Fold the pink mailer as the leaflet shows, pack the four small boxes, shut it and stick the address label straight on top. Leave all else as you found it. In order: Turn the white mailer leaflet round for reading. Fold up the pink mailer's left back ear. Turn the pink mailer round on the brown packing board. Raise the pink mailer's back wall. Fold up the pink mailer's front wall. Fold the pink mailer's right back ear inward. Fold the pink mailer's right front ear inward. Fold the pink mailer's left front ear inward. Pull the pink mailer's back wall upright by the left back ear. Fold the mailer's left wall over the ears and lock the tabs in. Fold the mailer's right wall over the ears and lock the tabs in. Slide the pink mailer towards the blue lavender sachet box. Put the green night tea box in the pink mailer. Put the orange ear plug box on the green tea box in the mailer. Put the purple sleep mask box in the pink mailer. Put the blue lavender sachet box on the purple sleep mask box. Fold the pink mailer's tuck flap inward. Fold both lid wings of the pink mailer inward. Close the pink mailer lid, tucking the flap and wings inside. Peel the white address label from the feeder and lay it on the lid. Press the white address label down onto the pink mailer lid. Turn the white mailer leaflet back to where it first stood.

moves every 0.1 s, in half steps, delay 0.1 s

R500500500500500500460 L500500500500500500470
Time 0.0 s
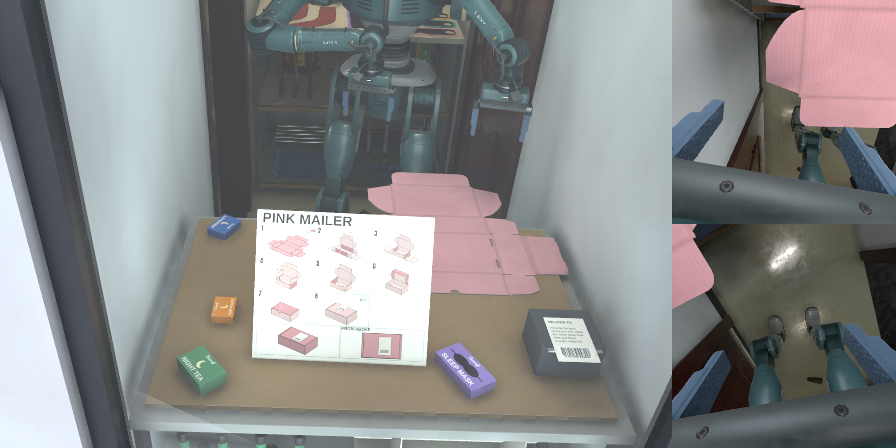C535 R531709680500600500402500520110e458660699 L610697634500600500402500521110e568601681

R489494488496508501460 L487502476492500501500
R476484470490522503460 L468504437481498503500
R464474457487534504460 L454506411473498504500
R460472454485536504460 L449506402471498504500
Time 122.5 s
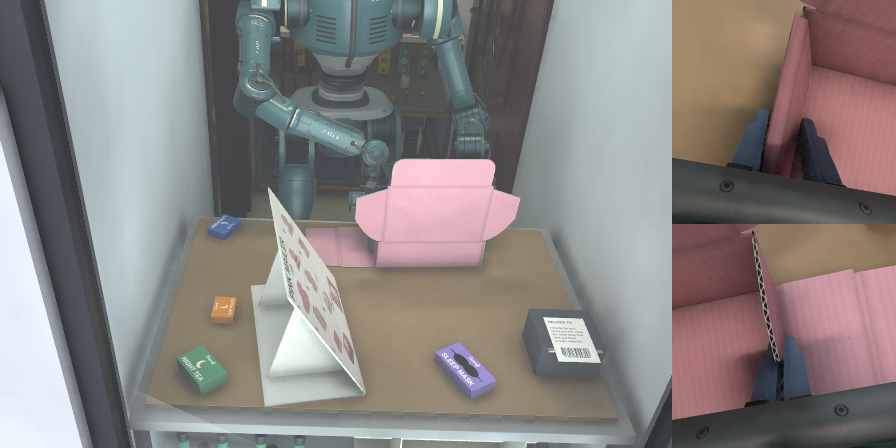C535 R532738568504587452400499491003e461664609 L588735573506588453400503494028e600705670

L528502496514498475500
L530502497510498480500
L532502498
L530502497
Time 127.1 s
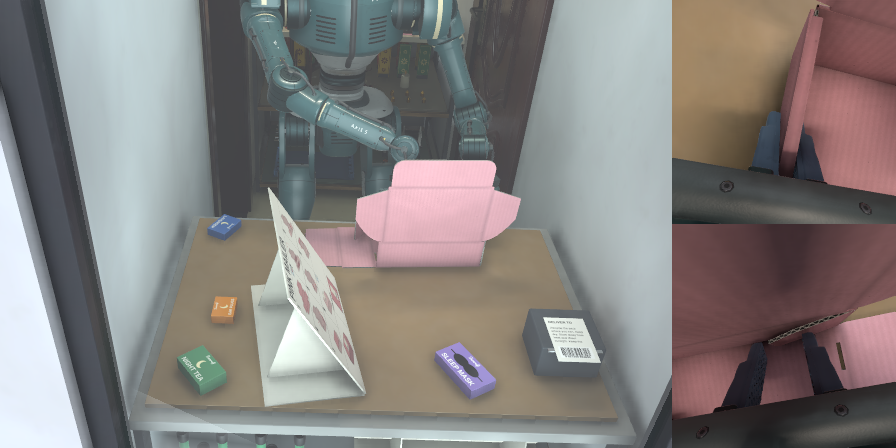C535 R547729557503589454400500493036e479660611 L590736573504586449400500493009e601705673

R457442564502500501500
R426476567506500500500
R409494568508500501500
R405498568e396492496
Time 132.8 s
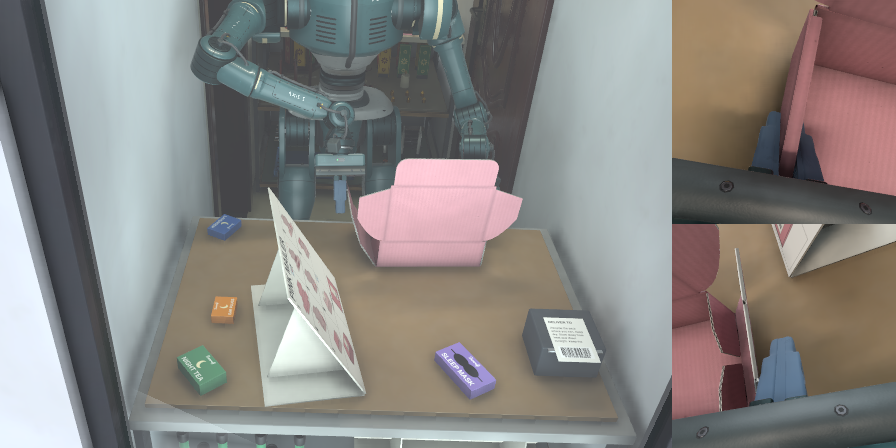C535 R513715570504583445400500492000e441641605 L590736573503586449400500493009e601705673

hold
hold
hold
hold
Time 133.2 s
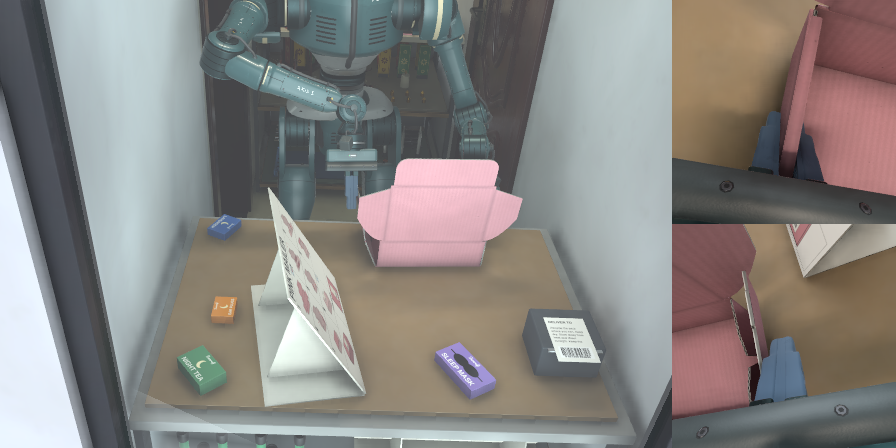C535 R517711568504587451400500492000e445639604 L590736573503586449400500493009e601705673

hold
R500502500
R499500502
hold
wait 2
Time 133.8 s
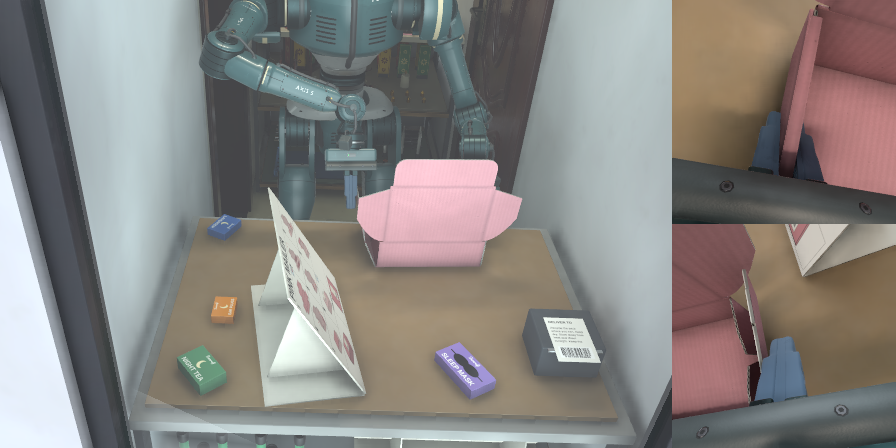C535 R517711569504587451400500492000e444639604 L590736573503586449400500493009e601705673

R527492496 L499526504
R549482492 L501528504
R561476492500498500500 L500530506
R559478492500498500510e552488496
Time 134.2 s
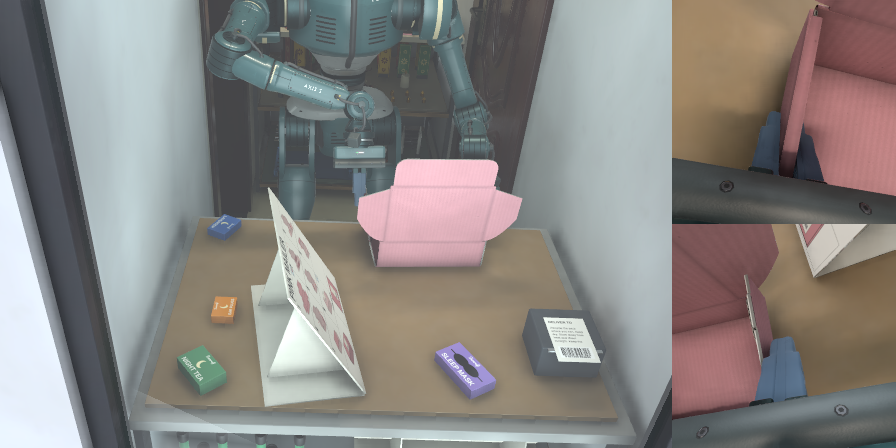C535 R523709568504587451400500492000e448639604 L590736573503586449400499493009e601705673

R552496496500498500509
R544516499500500500536
R527538500
R513546500500500500536
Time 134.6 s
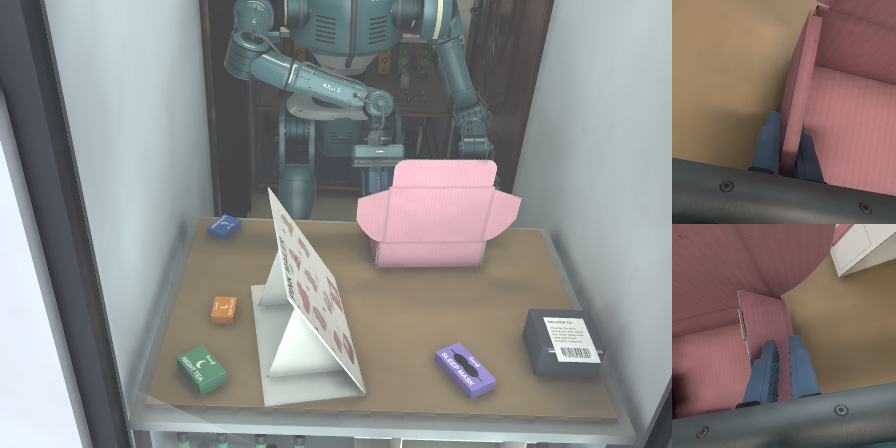C535 R533709568504587451400500492016e458639603 L590736573503586449400500493009e601705673

R500540500 L501530504504500501500
R494532498502500501526
R492524498
R492524498502500501519
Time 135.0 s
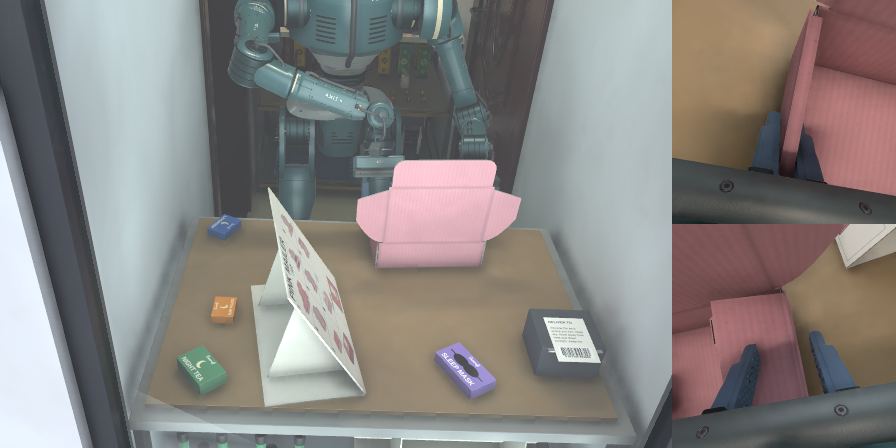C535 R533715568505587451400501492053e460643604 L590736573504586449400500493009e601705673

R494524498
R497524497499500502508
R499526497
R505526497502498501497e508506501
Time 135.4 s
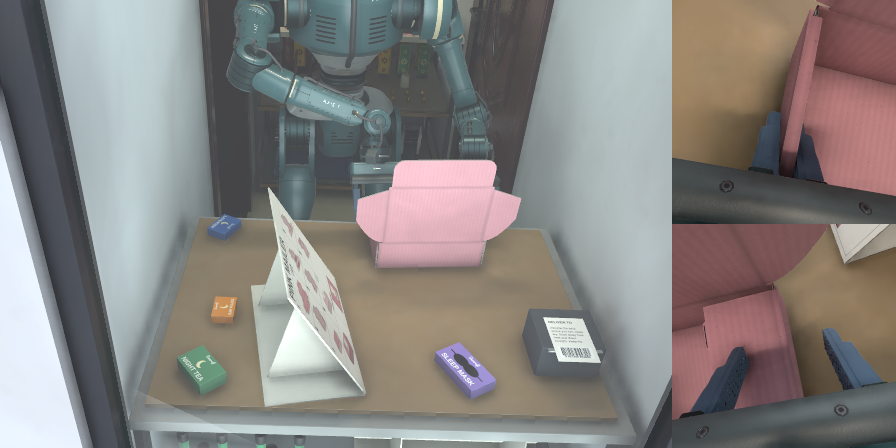C535 R532719568505587450400501492073e459645604 L590736573504586449400500493009e601705673

R507526498
R507522498502500501492
R507520498
R507518498499500502494
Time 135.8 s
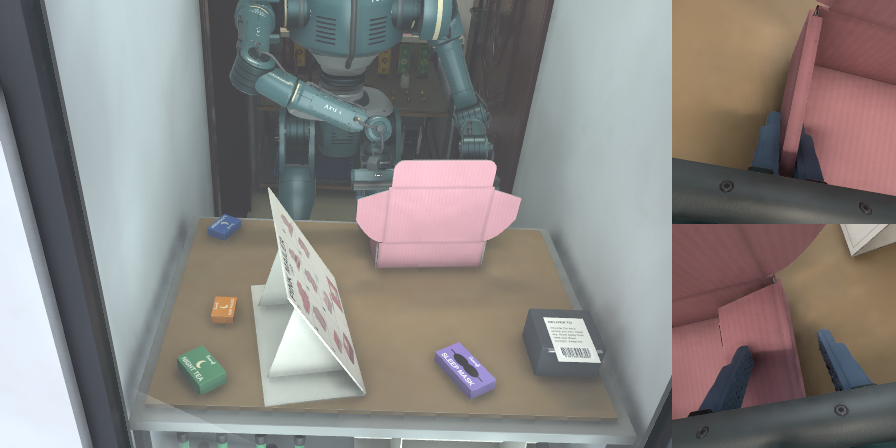C535 R533723568505587451400501491063e461647604 L590736573504586449400500493009e601705673

R507516498
R507516498
R507514498
hold
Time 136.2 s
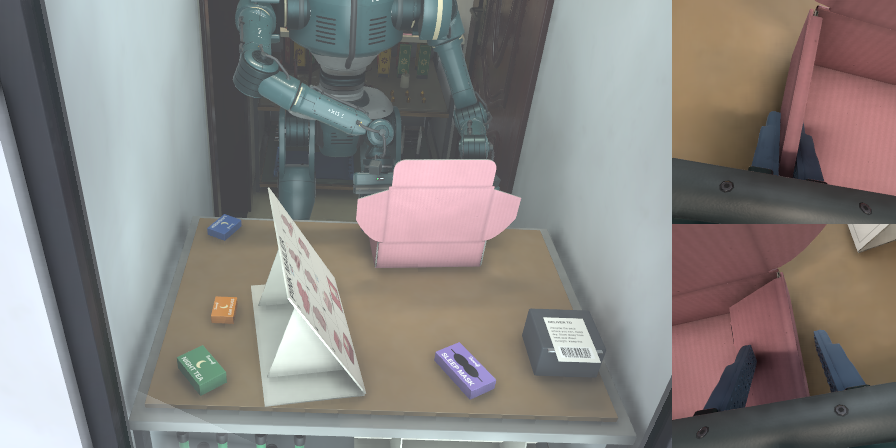C535 R534726568505587450400501491057e463649604 L590736573504586449400500493009e601705673

hold
R499504497
R499506497502500501492 L500530506
R495520496 L500536506
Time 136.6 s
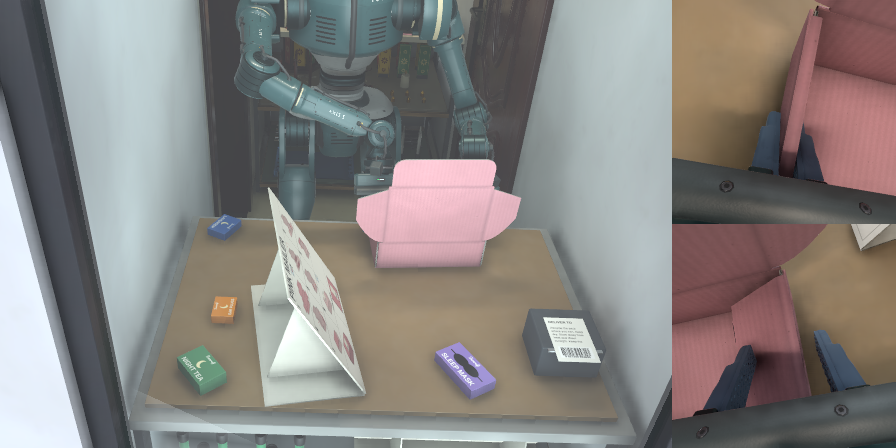C535 R534726568505587450400501491056e463649605 L590736573504586449400500493009e601705673

R490536497 L499540508
R493548496501502503505
R499550496501500503490 L499542508
R493536496499500502500
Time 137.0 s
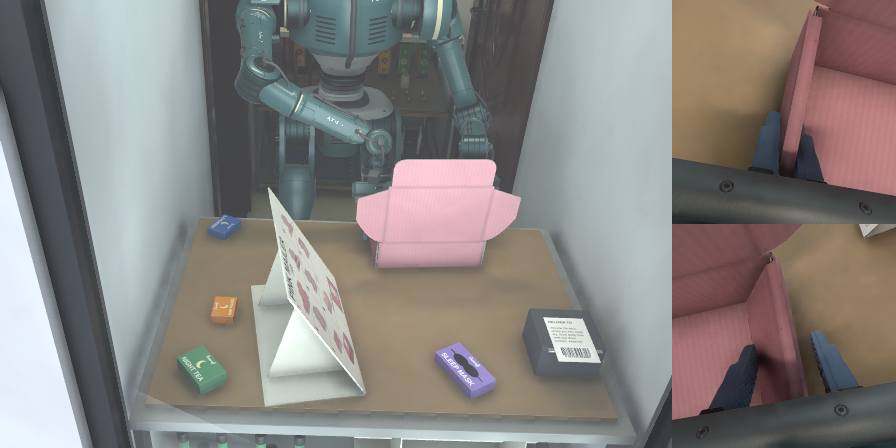C535 R534733568505587451400501491054e463653605 L590736573504586449400500493009e601705673

R487518496501500503474
R483504495505502510500e507490498
R478502495508502521488
R467502492509504530500
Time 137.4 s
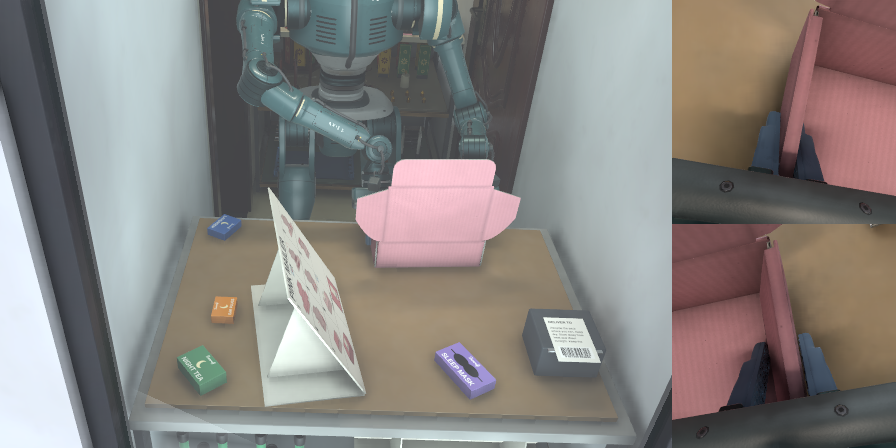C535 R533735569503588453400498491028e464655606 L590736573503586449400500493009e601705673

R465504491509504530500
R463504490506504521500
R463504490503502511500
L501540509
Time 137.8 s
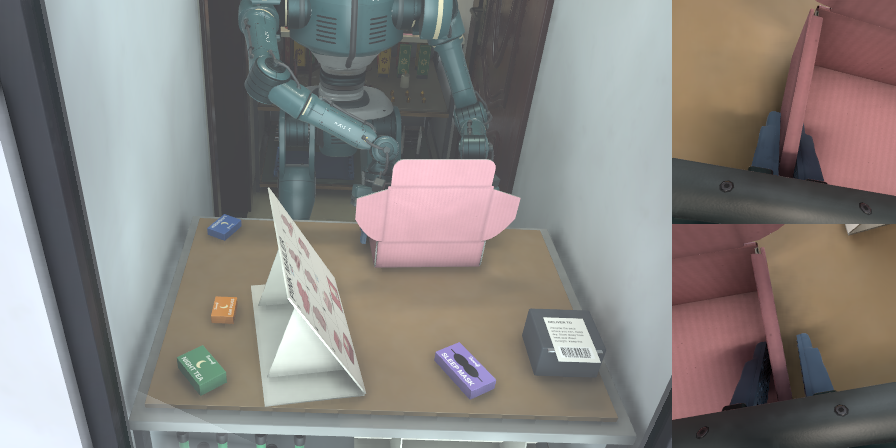C535 R529735568491590457401486491027e468653606 L590736573503586449400500494009e601705673

hold
hold
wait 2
R476512488493504508500
R476520488487502506500
